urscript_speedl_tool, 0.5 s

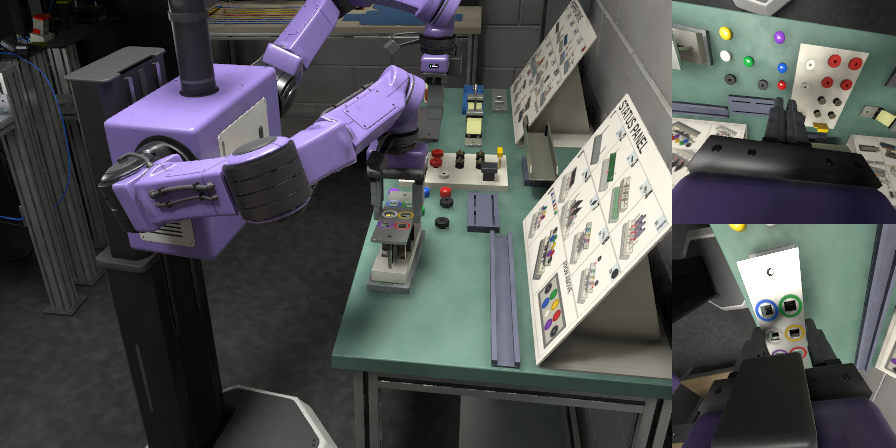R 82 571 1049, 1 100 -1, 97 -1 -25, 58. L 177 490 1308, 0 100 0, 25 0 97, 5. Camera 672, -2 49 87, 100 4 0

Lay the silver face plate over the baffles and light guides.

speedl(in_tool([0.000, -0.001, 0.018, 0.02, -0.01, 0.00]), a=5) # right
rq_move(131) # right
speedl(in_tool([0.000, 0.000, 0.000, 0.00, 0.00, 0.00]), a=5) # left
rq_move(234) # left
